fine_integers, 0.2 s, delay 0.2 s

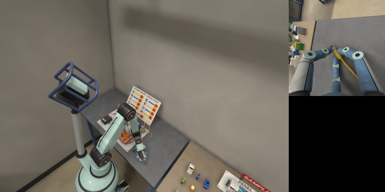R 248 -194 8, -27 -72 -64, 22 60 -77, 16, tips 0 -23 147, 12 3 146, -12 3 146. Base. Camera -209 -497 1191, 60 48 -64, 67 -74 7
24800,-19397,810,-4818,-26773,12462,1612,0,-2261,14669,1244,287,14579,-1247,293,14576,0,0,0

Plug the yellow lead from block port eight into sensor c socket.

24784,-19422,1058,-4813,-26769,12473,112,0,-2276,14667,369,479,14320,-449,588,14351,2,5,0
